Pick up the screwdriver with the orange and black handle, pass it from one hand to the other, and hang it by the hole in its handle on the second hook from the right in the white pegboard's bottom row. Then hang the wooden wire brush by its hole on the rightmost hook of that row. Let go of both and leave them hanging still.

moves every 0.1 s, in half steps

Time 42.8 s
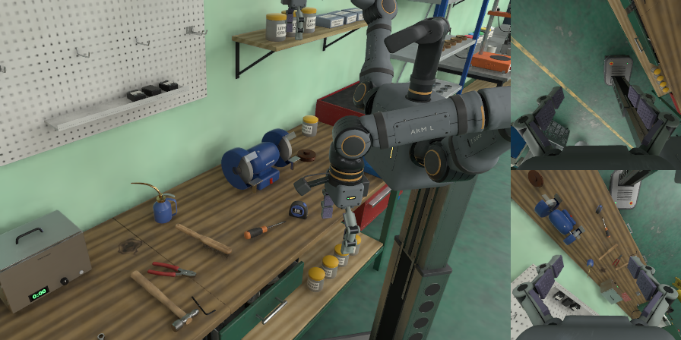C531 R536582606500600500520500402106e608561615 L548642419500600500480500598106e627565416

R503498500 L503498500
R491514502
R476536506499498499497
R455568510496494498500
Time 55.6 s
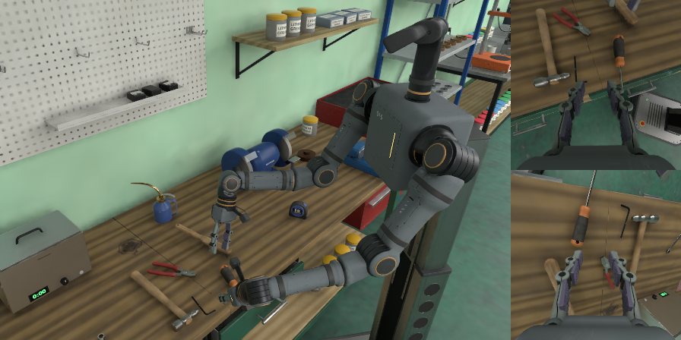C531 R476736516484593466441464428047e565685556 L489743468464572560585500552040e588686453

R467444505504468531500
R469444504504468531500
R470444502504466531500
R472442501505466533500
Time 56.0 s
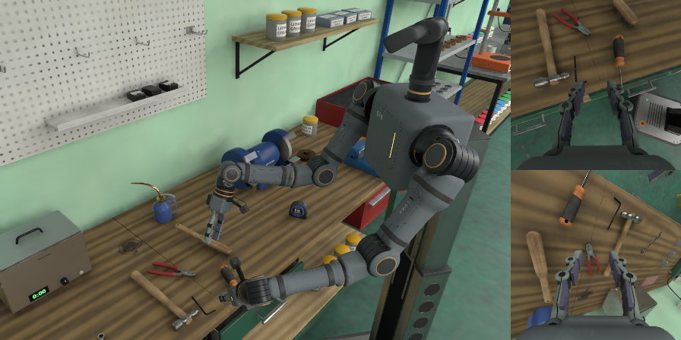C531 R471727517475590464462457418047e564684556 L489742468464572560585500552040e588686453

R474444501505468533500
R476442500505468533500
R477444501505468533503
R479442500506468534500
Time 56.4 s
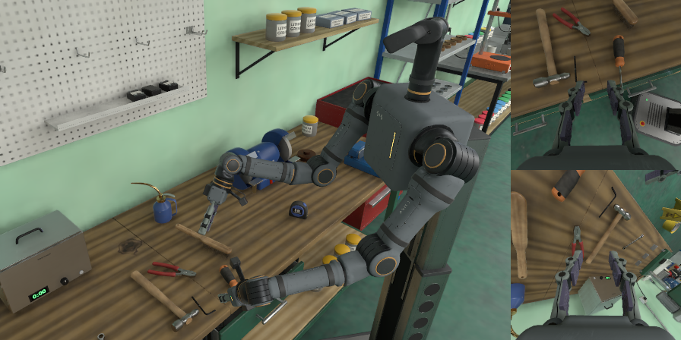C531 R465716517464584460492455411048e564685557 L489742468464572560585500552040e588686453

R480444499508470533500 L504500504
R482442497508470533500 L510512523
R482444497508470533500 L520528549
R485444498508470533500 L532544578
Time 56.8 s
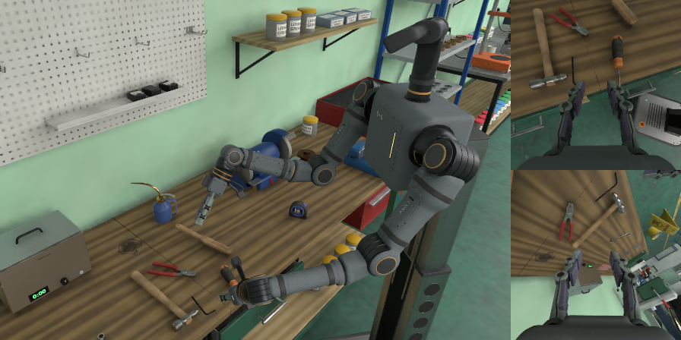C531 R461706516455578457518460410050e564685558 L490745471464572560585500552040e589687455

R486444499508470533500 L539552596
R490452498507476529500 L538548594
R494464500504482523500 L533538580
R499482499 L521522548
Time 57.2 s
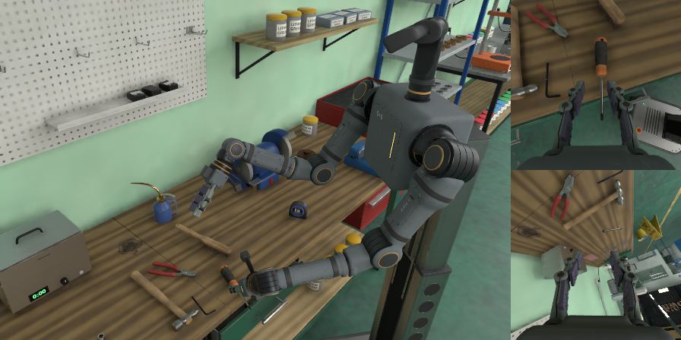C531 R459698516449571452539469413050e564685559 L496753487464572559585500552040e595691466

hold
hold
hold
hold
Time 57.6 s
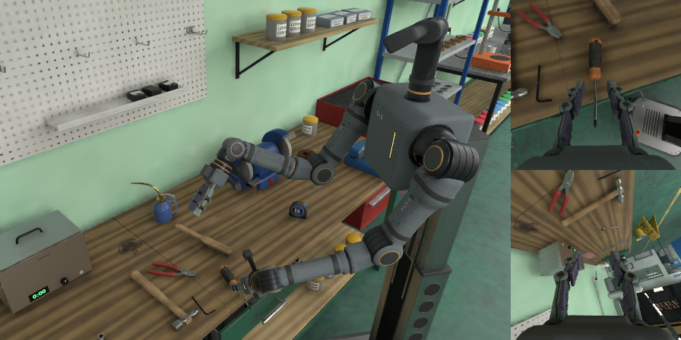C531 R459697516448570452541470414050e564685559 L497755490464572559585500552040e596691467

R503496500 L493510514
L483526526500502500500
L475540538
L473542539500504500500
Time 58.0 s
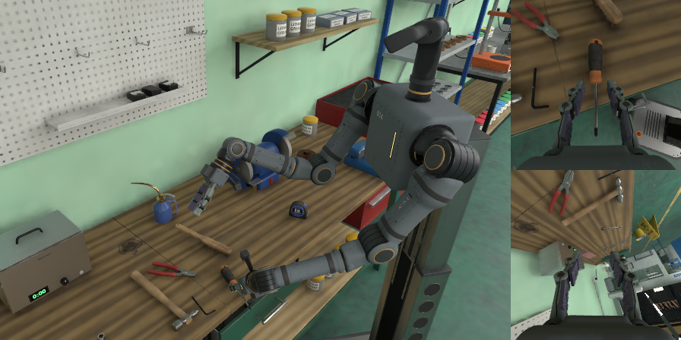C531 R459697516448570452540470413050e564685559 L495758492464572560586500552040e591689468

L481536536
L487528528
L496516514
hold
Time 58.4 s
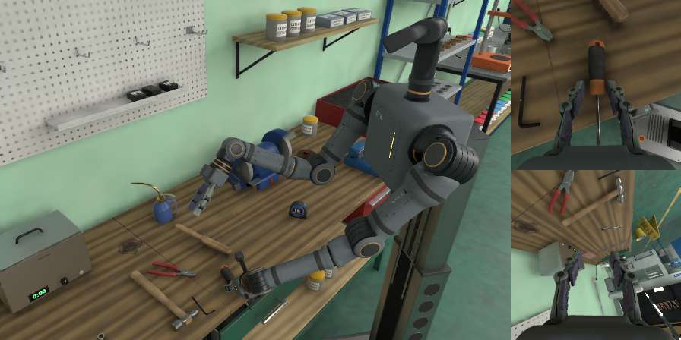C531 R459697516448570452540470413050e564685559 L491765498465571561586500550040e582684468

L505502503499500499490
L503502503499500499490
L503502503500500497490
L505502503501500499490
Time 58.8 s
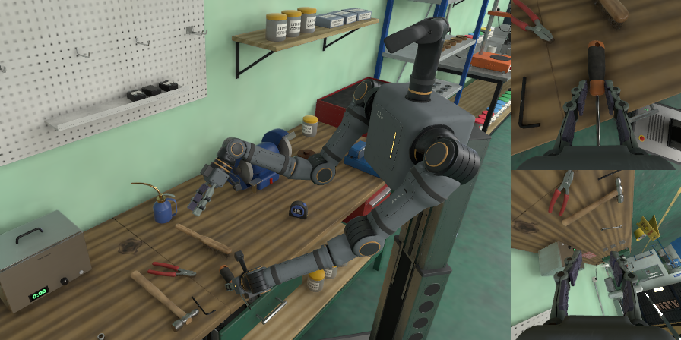C531 R459697516448570452540470413050e564685559 L491764498465572560586500550031e582683468

L505502503500500500490
L505504503500500500469
hold
hold
